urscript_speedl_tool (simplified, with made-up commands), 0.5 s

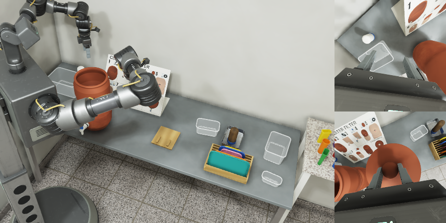R -54 1090 1340, 27 85 46, 87 0 -50, 41. L -418 1215 1788, 0 100 0, 40 0 -92, 75. Base. Camera 1523, 4 68 73, 100 -6 0

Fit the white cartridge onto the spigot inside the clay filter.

right: speedl(in_tool([0.000, 0.000, 0.000, 0.00, 0.00, 0.00]), a=5)
right: rq_move(182)
left: speedl(in_tool([-0.024, -0.125, 0.132, 0.00, 0.00, -0.40]), a=5)
left: rq_move(81)
set_base([0.000, 0.000, 0.000])
